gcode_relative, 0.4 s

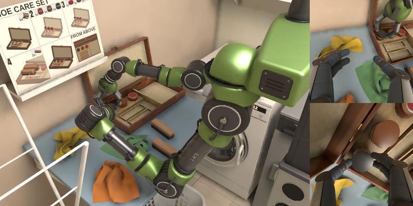R 772 59 941, 0 0 -100, -74 -67 0, 44, tips 0 -30 144, 12 30 146, -12 33 146. L 629 238 1041, 69 -28 -67, -35 -94 3, 55, tips 0 37 145, 12 -36 147, -12 -35 146. Base. Camera -179 808 1815, 53 -61 -59, -75 -66 -1

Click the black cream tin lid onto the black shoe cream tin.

T1 G91 G1 X0.9 Y0.4 Z2.4 A0.3 B-0.1 C0.0 S29.2
T2 G91 G1 X-0.3 Y-0.2 Z0.2 A0.0 B0.0 C0.0 S54.8
